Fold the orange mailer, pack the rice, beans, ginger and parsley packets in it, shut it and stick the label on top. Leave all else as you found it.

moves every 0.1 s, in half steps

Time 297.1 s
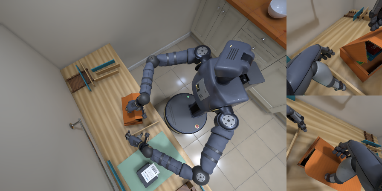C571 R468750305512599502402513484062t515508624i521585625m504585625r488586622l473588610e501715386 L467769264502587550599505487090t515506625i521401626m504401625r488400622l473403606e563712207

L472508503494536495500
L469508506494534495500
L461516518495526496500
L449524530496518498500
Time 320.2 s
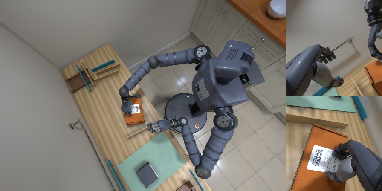C571 R457773315512597519488521403050t515514624i521580625m504579625r488580622l473582610e502721390 L498750276419557485556582510059t515490624i521416625m504416625r488416622l473413609e577737209

R499518502 L502500501
hold
R500512504i501500500
hold
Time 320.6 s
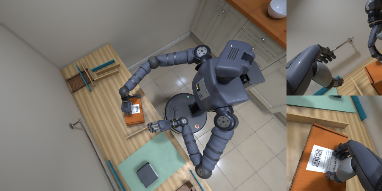C571 R457774315511598518487519403049t515514624i521579625m505578624r488580622l473582610e503722389 L499750277419557485556582510059t515490624i521416625m504416625r488416622l473413609e577737209

Rm499502502
Rm499503502
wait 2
Rm499504502
L496502500
Ri499500500m499505502
hold
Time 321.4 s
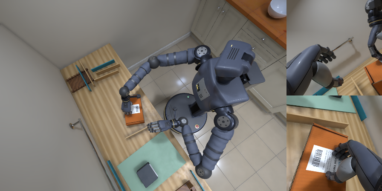C571 R457774315510598518488519403049t515514624i521579625m504578625r488580622l473582610e503722390 L499750276419557485556582510059t515490624i521416625m504416625r488416622l473413609e577737209

Rm499505503 L497500501
Rm499506503
R500500504
R500480504
R503458519m500505501
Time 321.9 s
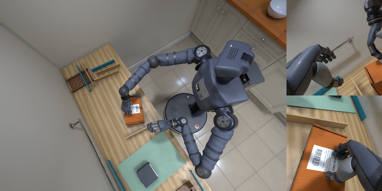C571 R457771315511598519488520403051t515514624i520579625m503583627r488580622l473582610e502721390 L498750277419557485556582510059t515490624i521416625m504416625r488416622l473413609e576737209

R509438544500502500500m501499499e496470553
R516438571497506501500t500498500i501501500m501498498r500501500l500501500e504474588
R520454588493512501500m500498498
R520468597488518503500t500498500i500502500m500500499r500502500l500502500
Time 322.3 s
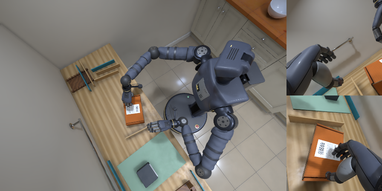C571 R460759331510598515481516403052t515513624i521580625m504581625r488581622l473583610e503717407 L498750277419557485556582510059t515490624i521416625m504416625r488416622l473413609e576737209

R519476599488520503500r500502500
R521480599488520503500t500498500i500503500m500502500r500503500l500502500
R521478599488520503500t500498500i500502500
R521478599488520503500t500497500i500503500m500502500r500502500l500502500e564490601
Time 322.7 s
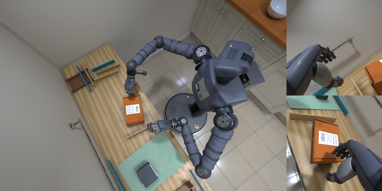C571 R464755350509600505467507406056t515511624i521583625m504583625r488583622l473585610e514718432 L498750277419557485556582510059t515490624i521416625m504416625r488416622l473413609e576737209

R519480599487520505500e569484595
R516484577492516503500i500501500m500501500r500501500
R508492536497508501500
hold
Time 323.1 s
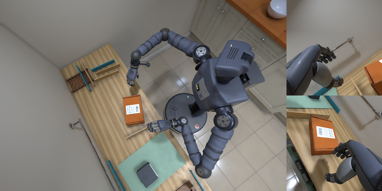C571 R467752365506600497457500410059t515509624i521584625m504584625r488584622l473587610e525715447 L498750277419557485556582510059t515490624i521416625m504416625r488416622l473413609e576737209

hold
hold
R501500503
hold
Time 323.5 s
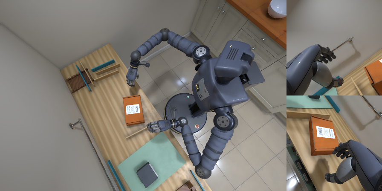C571 R467752365506600497457500410059t515509624i521584625m504584625r488584622l473587610e525715446 L498750277419557485556582510059t515490624i521416625m504416625r488416622l473413609e576737209

R500500500
hold
hold
hold
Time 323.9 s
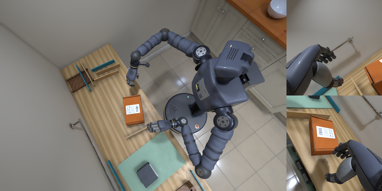C571 R466752365506600497457500410059t515509624i521584625m504584625r488584622l473587610e525715446 L498750277419557485556582510059t515490624i521416625m504416625r488416622l473413609e576737209

hold
hold
hold
hold
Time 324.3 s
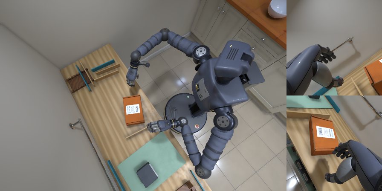C571 R466752365506600497457500410059t515509624i521584625m504584625r488584622l473587610e525715446 L498750277419557485556582510059t515490624i521416625m504416625r488416622l473413609e576737209

hold
hold
hold
hold
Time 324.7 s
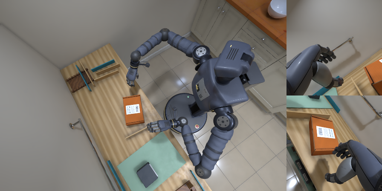C571 R466752365506600497457500410059t515509624i521584625m504584625r488584622l473587610e525715446 L498750277419557485556582510059t515490624i521416625m504416625r488416622l473413609e576737209

done
